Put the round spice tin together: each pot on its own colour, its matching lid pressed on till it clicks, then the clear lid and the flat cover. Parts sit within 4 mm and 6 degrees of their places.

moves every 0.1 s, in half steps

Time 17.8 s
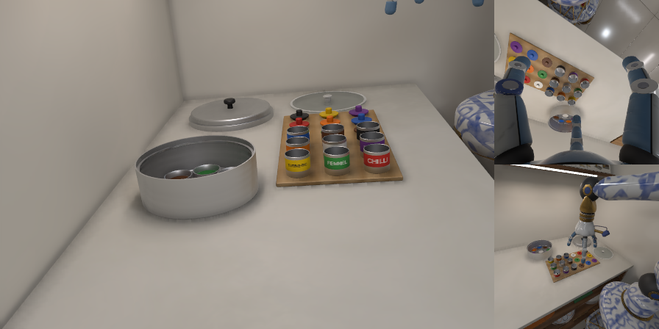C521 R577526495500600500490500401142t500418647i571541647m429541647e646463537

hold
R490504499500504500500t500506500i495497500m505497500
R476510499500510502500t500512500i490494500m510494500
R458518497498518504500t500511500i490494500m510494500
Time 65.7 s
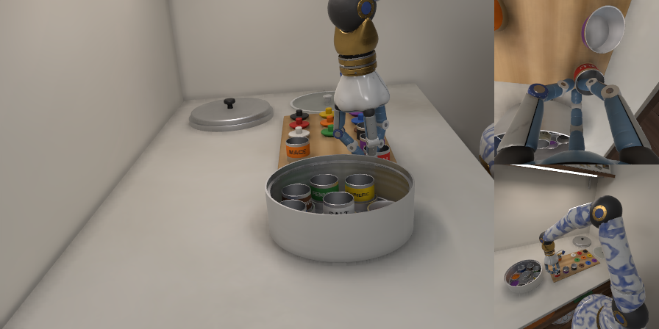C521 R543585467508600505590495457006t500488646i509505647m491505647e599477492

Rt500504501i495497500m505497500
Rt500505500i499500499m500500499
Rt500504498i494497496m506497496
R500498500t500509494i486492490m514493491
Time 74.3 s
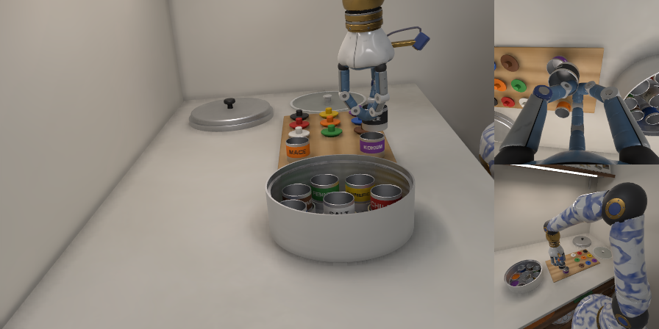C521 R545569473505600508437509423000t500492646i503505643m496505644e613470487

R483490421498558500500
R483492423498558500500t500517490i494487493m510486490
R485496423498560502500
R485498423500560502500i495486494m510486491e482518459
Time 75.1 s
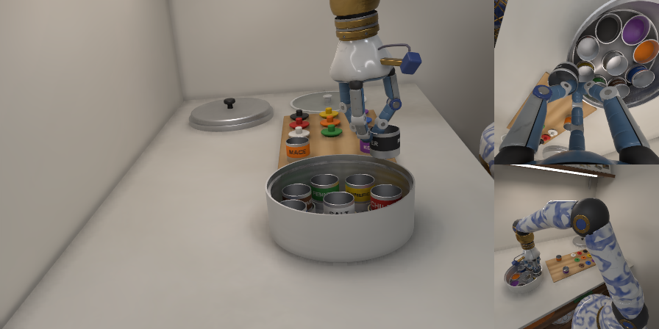C521 R538567439508600501400508498000t500492647i503504644m496504645e603479471

R483500415500558500500
R483500417500554500500
R486500431498544502500i497486494m508486491
R489500449498532502500
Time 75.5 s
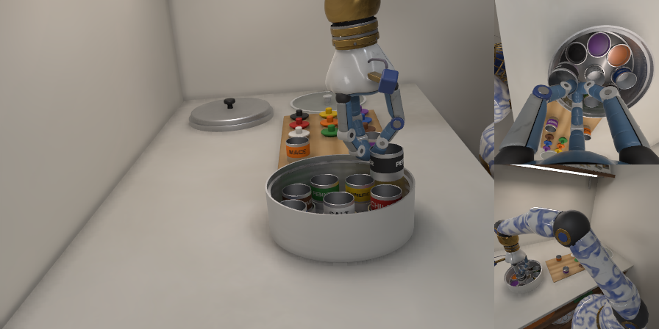C521 R534567422508600498407508536000t500491647i503504644m496504645e599485462

R496498472498518502500
Rt499519488i498486494
hold
R500500502i498486495m507486492
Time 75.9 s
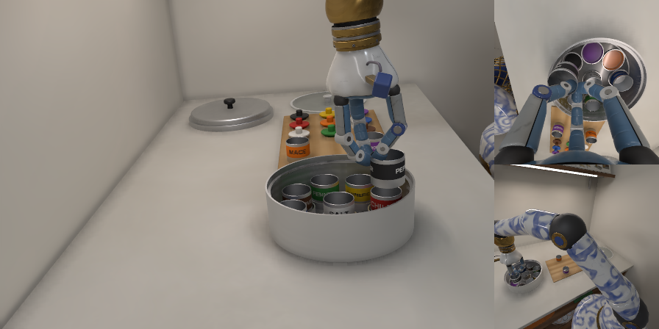C521 R534567419507600497410508543000t500491647i504504644m496504645e598487460

hold
hold
R498520502
R496542502
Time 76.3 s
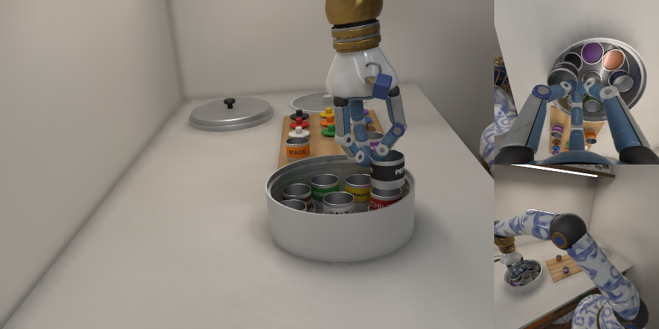C521 R534569419507600496410508543000t500491647i504504644m495503645e598487460

R496560502
R500568502
R502560500500500500500
R502546500t499520488i498487495m506486492
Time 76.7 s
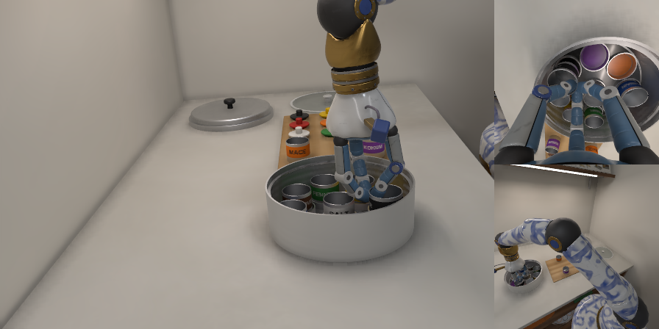C521 R533582419507600497410508543000t500491647i504504644m495503645e595491458

R500530500
R500520502
R500510500
hold
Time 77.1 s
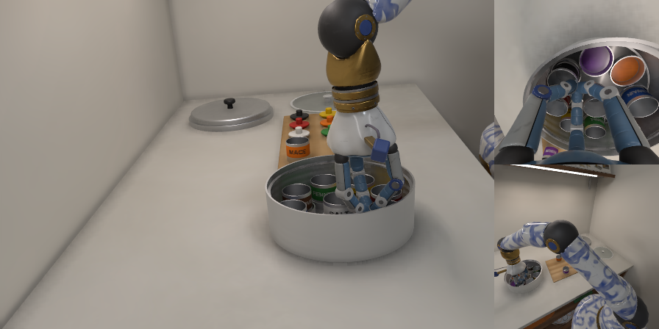C521 R533587419507600497410508543000t500491647i504504644m495503645e594492458

hold
Rt500511494i498495498m504494496
Rt500499500i499500500m501500500
R500498500i501500500m499500500
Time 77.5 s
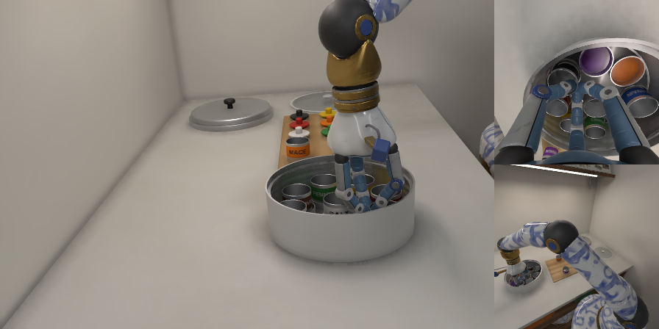C521 R533587419507600497410508543000t500490647i504505644m495504645e594492458

Rt500498500i502500500m498500500
Ri503501500m498500500
R500498500t500498500i503501500m497501500
R500492500t500491499i509504501m492504500
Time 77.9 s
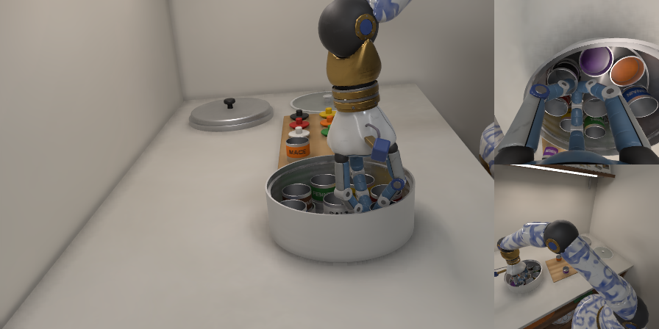C521 R533586419507600497410508543003t500488647i506505644m493505645e594492458

R500484500i510504502m491505501
R500462502i509504502
R502444506t500498500m495503501
R506438536500504500500
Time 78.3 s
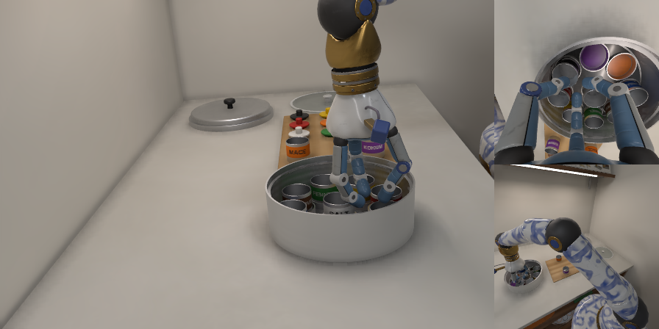C521 R533579419507600496410508543023t500479646i516510646m484510646e596489459

R510446571500510500500
R514466599500512498500i501500500
R517486609502514498500
R517496611502516498500
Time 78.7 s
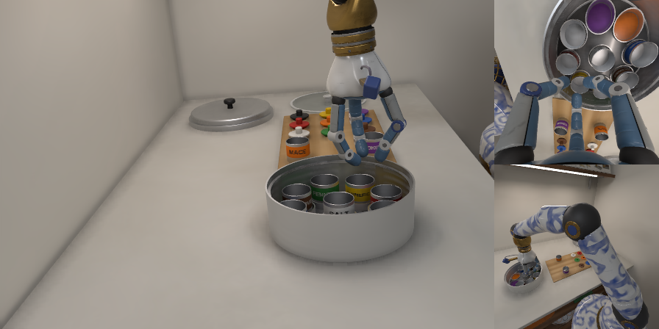C521 R536572438507600496414508550025t500479646i517510646m482510646e602480469

R517500613502518498500
R517502613500518498500
R517506613500516500500
R517510615502516500500
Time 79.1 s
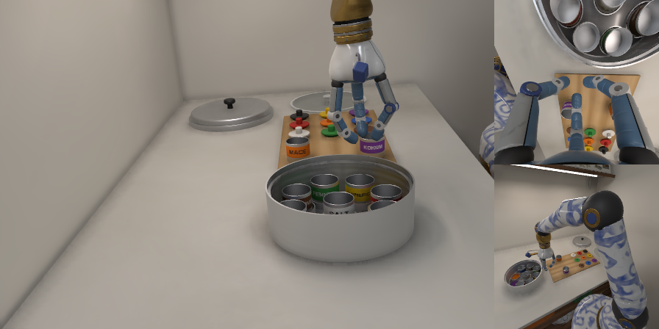C521 R540572461506600494421508560025t500479646i517510646m482510646e608473479

R517516611502516498500
R516518605502516498500
R514516599502514498500
R513512579502510498500
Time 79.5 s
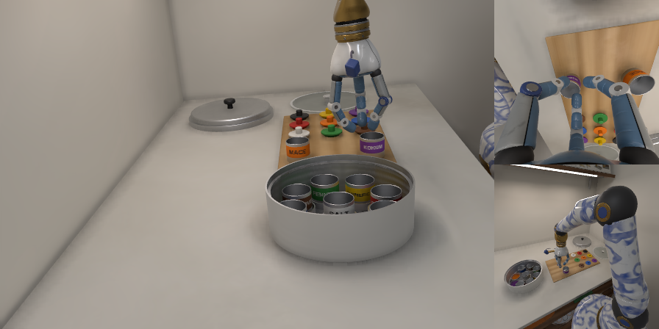C521 R544576484506600494428508569025t500479646i517510646m482510646e610471486

R509508557500506500500
R504504530
R501502510
hold
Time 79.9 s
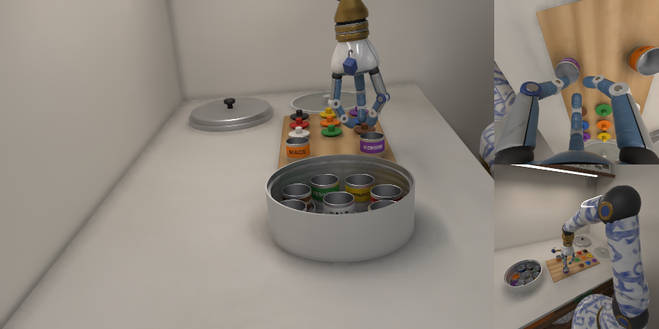C521 R545577492506600494430509571025t500479646i517510646m482510646e610471489

hold
R500516498502502500500t500502500i498499500m502499500
R498532496t500505500i496498500m503498500
R498538496m503498500
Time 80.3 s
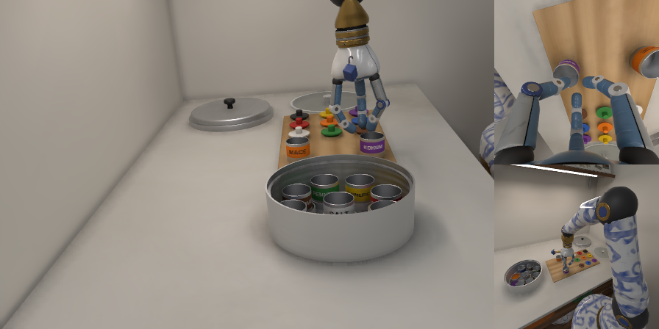C521 R545579491506600495431508572023t500480646i517510646m483510646e609472488

R500534500t500505500i496498500m504498500
R502520502t500505500i496498500m504498500
R500506500i496497500m504498500
Rt500505500i496497500m504497500
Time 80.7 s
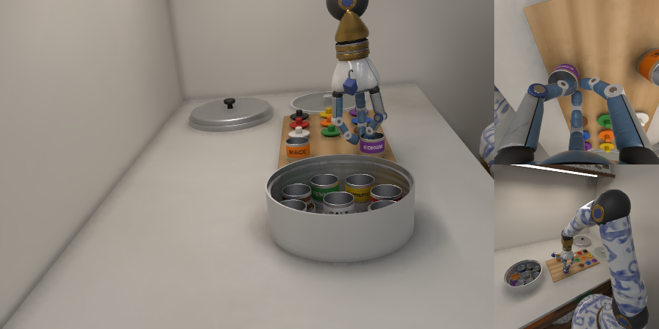C521 R545585491506600495431508572011t500487646i511507647m488507646e606473488

Rt500505500i496497500m504497500
Rt500505500i495498500m504497500
Rt500499500i497499500m500499500
Rt500506496i492495495m507496495
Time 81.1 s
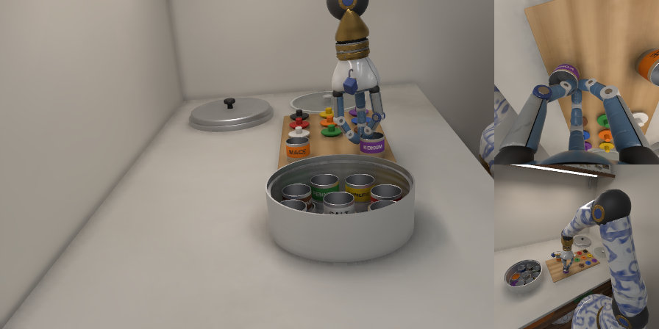C521 R545585491506600495431508572004t500490647i508505648m491506647e606473488

R500498500t500512493i486491490m514491490
R500486496t500517490i482488486m519489487
R497472490i484489488m516490489
R490462465500504500500i485488488
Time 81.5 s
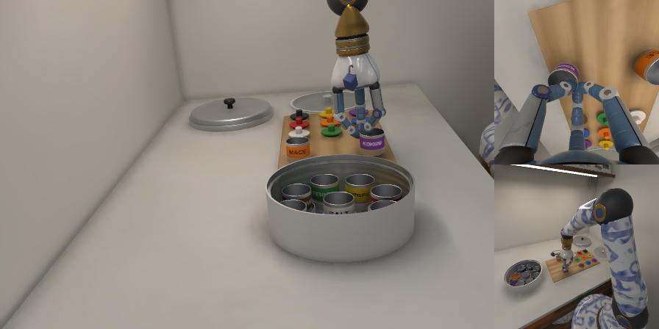C521 R545582490506600495431508572000t500491646i503504645m496505644e608472487

R486458441500510500500i488488490m511490492
R481454419500514500500i486489488m513490490
R477454408500516500500
R476460402500516500500t500515491
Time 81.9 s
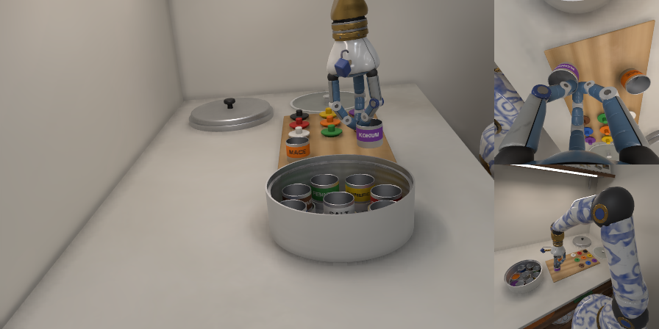C521 R541573475505600495437507578000t500491646i503504645m496505644e610472483

R476466400498516500500
R474476400498518500500i485489488e485518457
R472486396500518500500
R474494394500518500500
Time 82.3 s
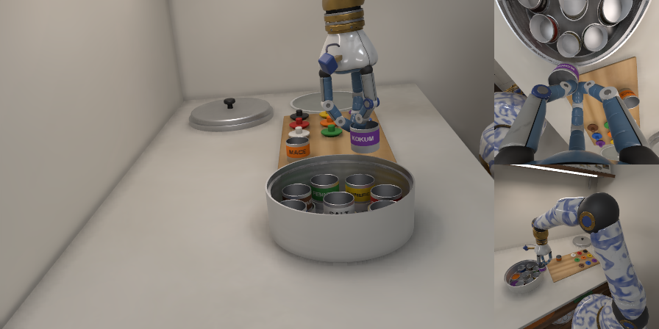C521 R535567453505600494448507585000t500491646i503504645m496505644e606476474

R474498396498518500500
R474500396498518502500
R474502396500516502500
R476500400500516502500
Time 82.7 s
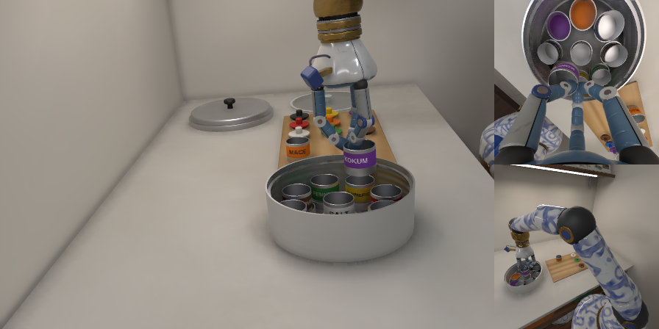C521 R529567431504600494459507591000t500491646i503505645m496505644e600484463

R477500410498514502500
R480500429498510502500
R487500449498506500500
R494500474498504500500
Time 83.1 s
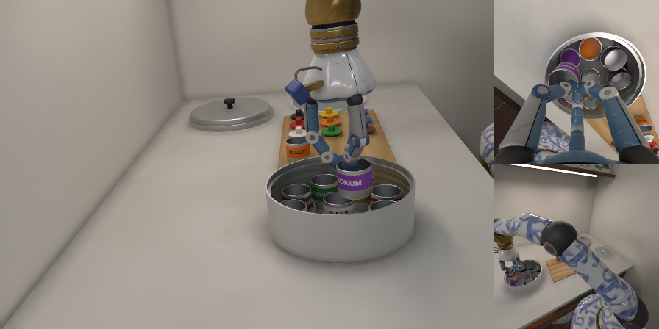C521 R525567415503600493466507594000t500491646i503505645m496504644e595493455

R499500490
Rt500515492
hold
R500502502
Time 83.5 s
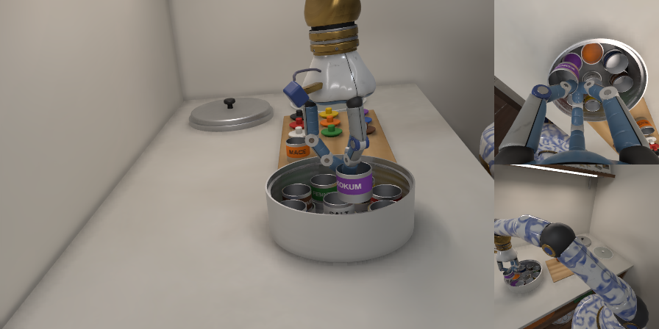C521 R525567414503600493467508594000t500491646i503504645m496504644e595493455

R500518504
R500538504
R502560502
R502568500
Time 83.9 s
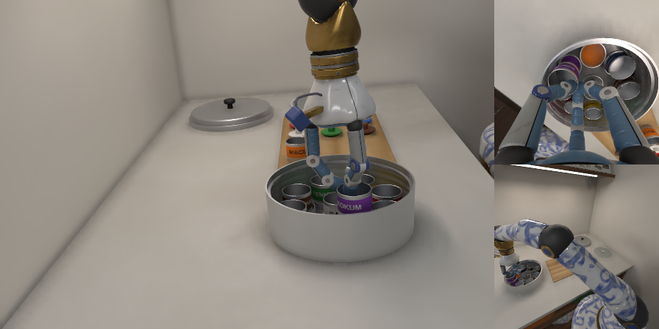C521 R525577415503600493467508594000t500491646i503504645m496504644e594495454

R500560500
R500546502
R500532502
R500520500
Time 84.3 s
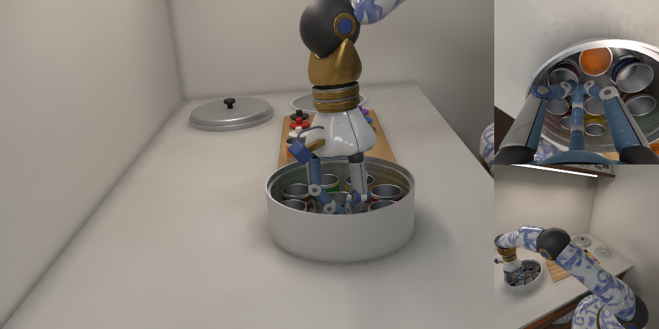C521 R525586415503600493467508594000t500491646i503504645m496504644e592497453

R500510500
R500502500500500502500
hold
hold
Rt500511494i489492492m511492493
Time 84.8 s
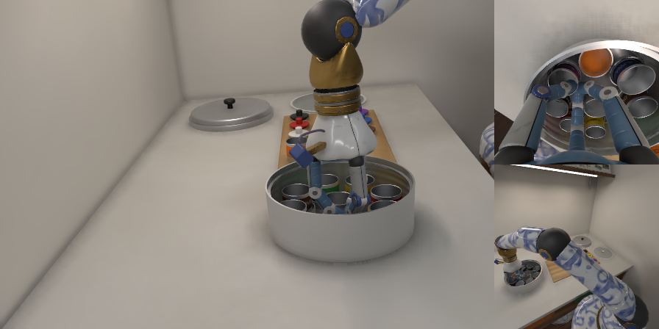C521 R525586414502600493467508594000t500491646i504504645m496504644e593497453

Rt500504498i496497498m504497498
R500498500t500499500i501500500m499500500
Rt500499500i501500500m499501500
Rt500498500i502501500m498501500
R500498500t500498499i502501499m498501499
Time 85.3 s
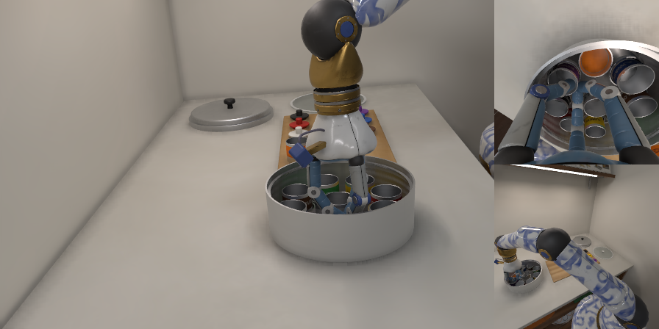C521 R525586414502600493467508594003t500488647i506506646m493506645e593497453

R500494502t500495500i505503500m495502500
R500484502t500492500i509504501m491504501
R502464500i509504501
R500448504i507502501m494503502
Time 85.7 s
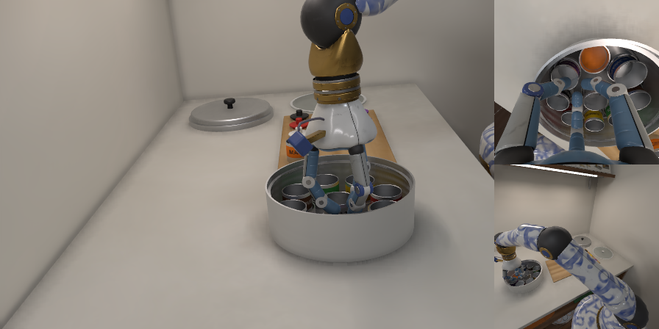C521 R525581415502600493467508594020t500481646i514510646m486509645e593496453

R498440530500494500500t500498500m496501501
R494444560500488502500
R493464586500482504500i501500500
R492484600502478506500
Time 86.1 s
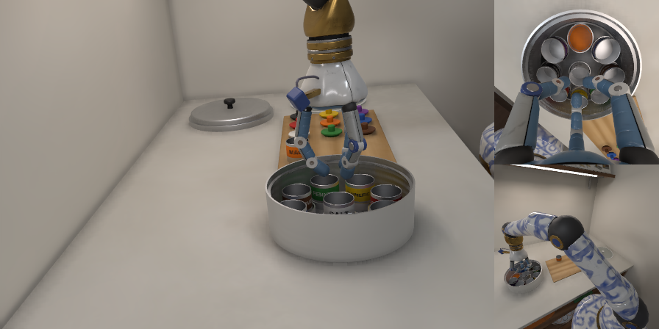C521 R524572428501600493458507590024t500480646i517510646m483510646e596489460

R492496606502478506500
R491498608502476506500
R491500608504474506500
R492500606504474506500
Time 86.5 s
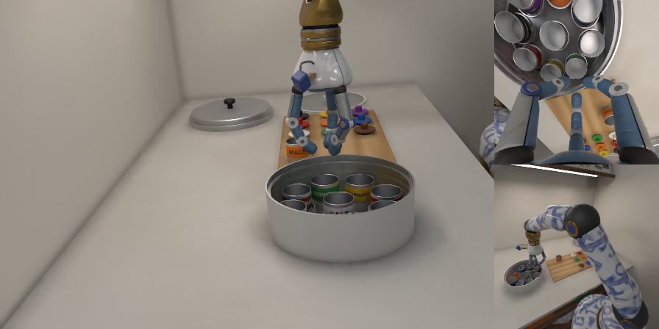C521 R522572451497600494442503581024t500480646i517510646m483510646e599482471

R492502606504474506500
R492504606504474506500
R492510606504476504500
R492514604504476504500
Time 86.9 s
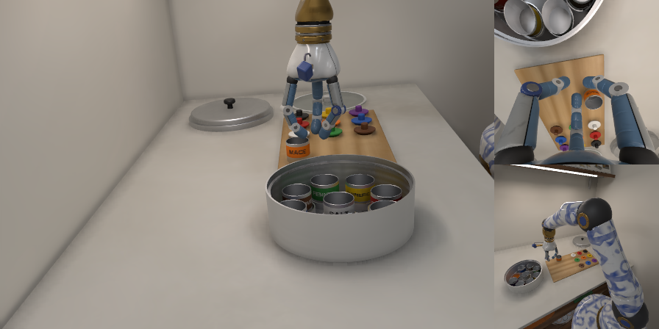C521 R521573473494600495428499569024t500480646i517510646m483510646e599479480

R492518600504478504500
R493518590504482506500
R494514572502486504500
R495510552502490502500
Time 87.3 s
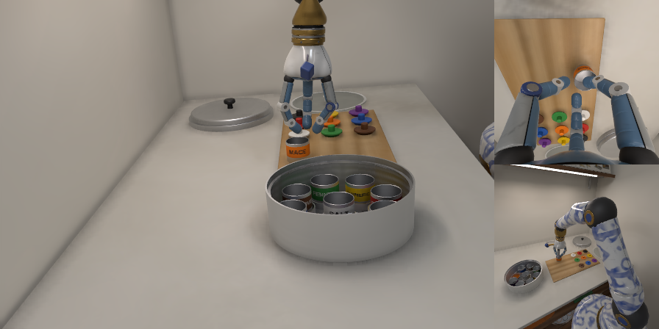C521 R519577491491600496420496559024t500480646i517510646m483510646e598478488

R498506526
hold
R500498500
hold
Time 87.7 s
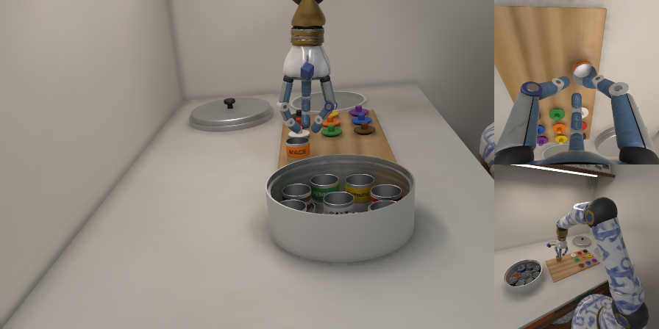C521 R519577493491600496419495558024t500480646i517510646m483510646e598478489

R500502500t500502500i498499500m502499500
R502516502t500505500i496498500m504498500
R502532502
R502536502t500505500i496498500m504498500
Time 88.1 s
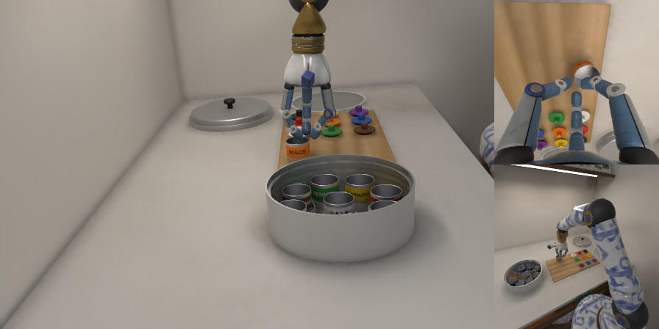C521 R520582493491600496419495558017t500484646i514508646m486508646e596479489

R500532500t500505500i496498500m504498500
R500520500t500505500i496498500m504498500
Rt500505500i496498500m504498500
Rt500505500i496497500m504497500
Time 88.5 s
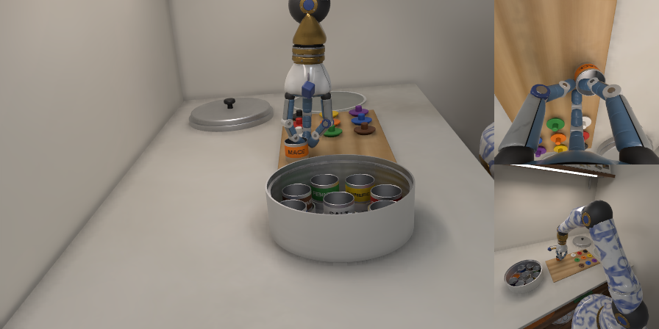C521 R519585493491600496419495558006t500490647i510506647m490506647e595481489

Rt500505500i496497500m504497500
Rt500500499i500499500m504497500
Rt500504498i495497497m504498498
Rt500510495i487492492m511494493
R500498500t500516491i480489486m517491487
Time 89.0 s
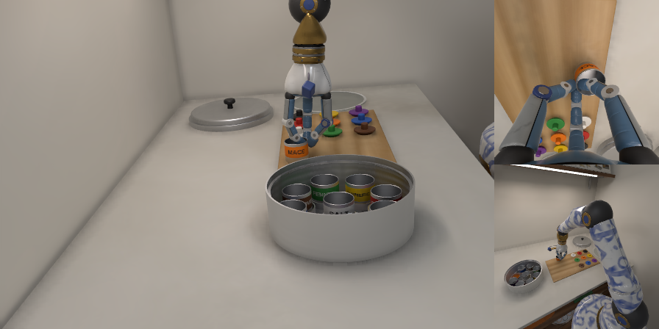C521 R519585493491600496419495558002t500492646i509505647m493504646e595481489

R500486498500498500500t500516491i479487485m519490487
R501472490m518490487
R500460466500494500500
R500456442500490500500
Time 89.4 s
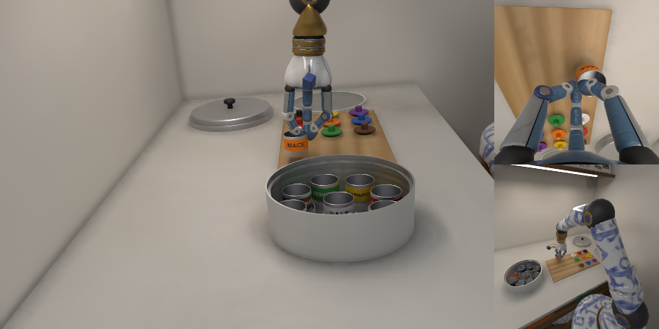C521 R520580490491600496418495557000t500494646i508506646m494503645e597479488

R499454420500488500500t500512493i483488488m515492490
R499456410500486500500t500510495i486490491m513494492
R498458406500484500500
R498464402500482500500
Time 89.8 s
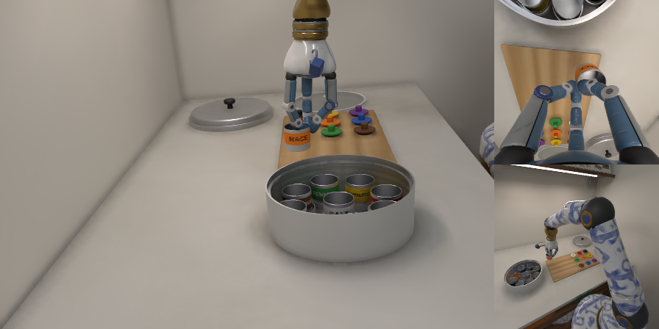C521 R519571472492600496412495548000t500493646i508506647m494503645e600478483

R498474398500482500500
R498484398500482500500
R498492396498482500500
R498498394498482500500
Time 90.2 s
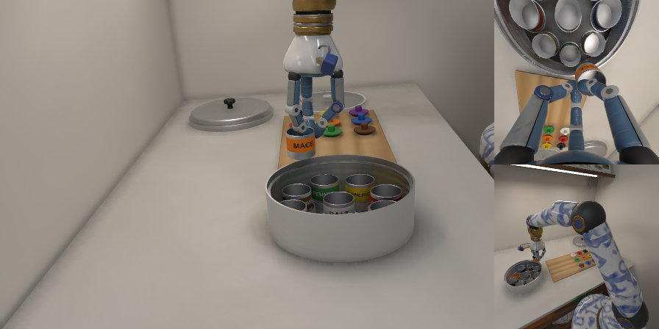C521 R518567450492600495407495536000t500493646i508506647m494503645e598481475

R498500394498482500500
R500500396500482500500
R500500402500484500500
R497500410498486502500
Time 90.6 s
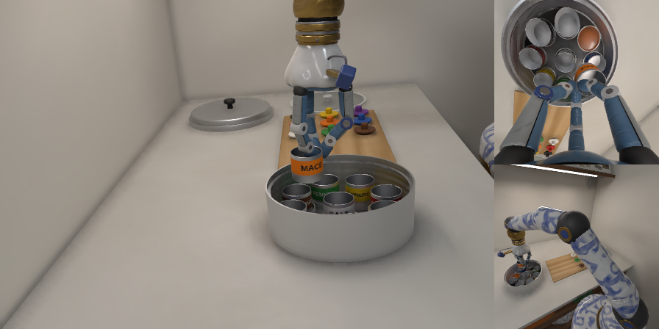C521 R518567428494600494403495524000t500493646i508506647m494503645e594488466

R498500428498490502500t500512493i484489489m514493490
R499500450498494500500t500514492i482488487m516491489
R500500474498496500500t500512493i484489489m514493490
Rt500510494i486490490m512494492
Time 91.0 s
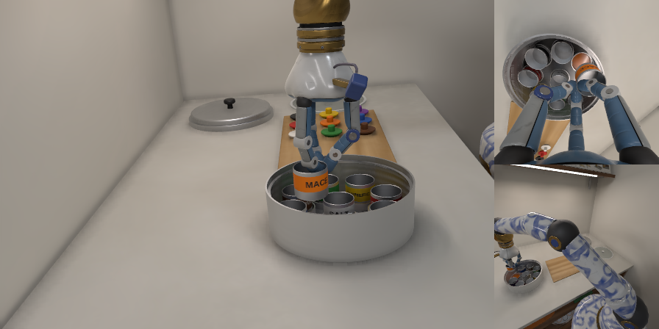C521 R517567417494600493402495518000t500493646i508506647m494503645e591493461

R500498500
hold
R500500500500498502500
R504504504496490508500
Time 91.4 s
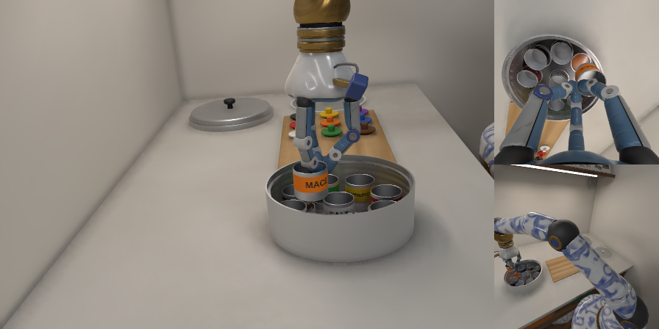C521 R517567416493600493402495518000t500493646i508506647m494503645e592493461

R506510506493484512500
R504522506495488510500t500511494i485489490m514493491
R502536502i486490491m513494492e504498496
R500556500e495510490
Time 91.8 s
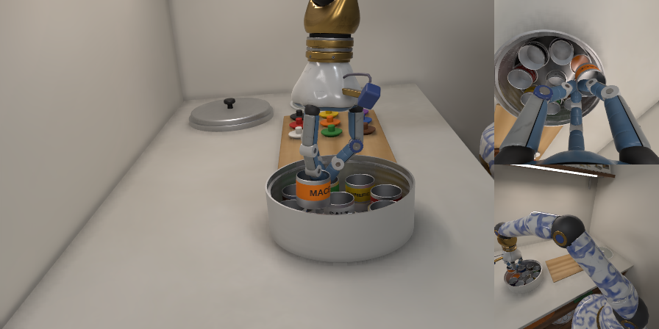C521 R518572417488599489401489510000t500493646i508506647m494503645e594489462

R500566500e489516489
R500560502i484489490m514493491e488516493
R500546502t500513493i483488488m515492490e490514493
R500530500t500514492i481487486m517491488
